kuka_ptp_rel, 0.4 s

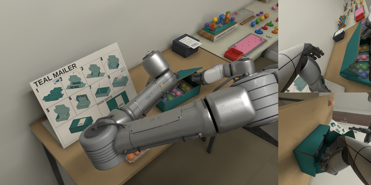R joints 18 45 -62 117 -15 -29 -14, 551 -85 96, 87 3 -50, -4 100 0, 0, tips 17 40 134, 24 54 135, 6 56 134, -11 63 131. L joints 36 61 -56 132 21 -52 40, 578 156 212, 33 -4 -94, -69 68 -26, 104, tips 8 17 130, 25 -120 131, 7 -119 132, -12 -120 128. Torso joints 804. Base. Camera -121 698 916, 61 -41 -68, -56 -83 0

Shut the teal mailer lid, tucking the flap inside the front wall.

L: PTP_REL {A1 3.70, A2 -8.64, A3 0.01, A4 -1.09, A5 -0.65, A6 -17.10, A7 10.76}
